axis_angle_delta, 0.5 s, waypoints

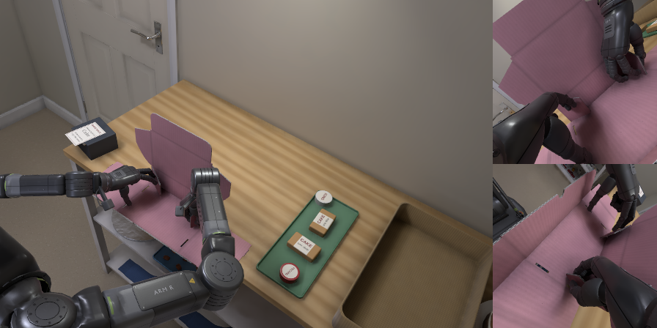R 528 -113 891, 14 -37 -92, 2 93 -37, 14, tips 21 56 117, 22 72 124, 1 97 123, -13 108 121, -28 103 103. L 493 107 902, 38 -9 -92, -90 17 -39, 89, tips 15 5 125, 24 -98 126, 6 -99 125, -10 -40 66, -21 -39 60. Base. Camera -51 -589 1893, 62 36 -70, 58 -81 9

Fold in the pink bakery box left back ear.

right position: -0.2 -0.7 -1.7; rotation: -0.91 0.41 -0.09 3.7; gripper: 0.0; thumb: -0.1 1.3 -0.8; index: 0.0 -0.9 -0.2; middle: 0.0 0.7 0.1; ring: 0.0 -0.1 0.1; little: 0.0 0.1 0.0
left position: -2.0 2.5 5.0; rotation: 0.27 0.71 -0.65 19.7; gripper: 9.0; thumb: 0.0 0.0 -0.1; index: 0.0 -0.3 0.0; middle: 0.0 0.0 0.0; ring: 0.0 0.0 0.0; little: 0.0 0.0 0.0
base: 0.0 0.0 0.0
